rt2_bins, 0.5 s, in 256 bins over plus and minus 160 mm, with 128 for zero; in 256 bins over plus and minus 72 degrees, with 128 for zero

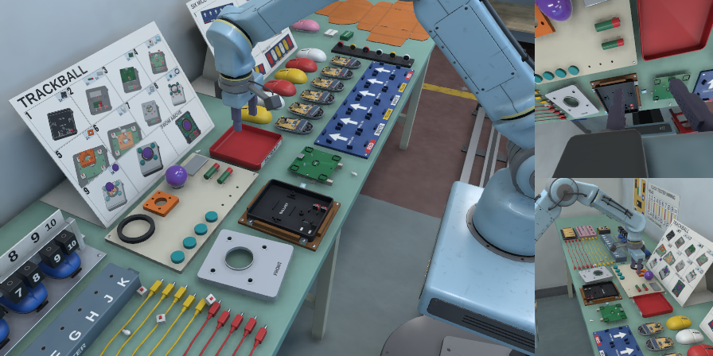R 623 71 158, 0 0 -100, 0 -100 0, 57. Camera 218 753 680, 34 -68 -65, -90 -44 0

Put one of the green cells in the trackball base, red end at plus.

0 150 162 62 128 128 128 53
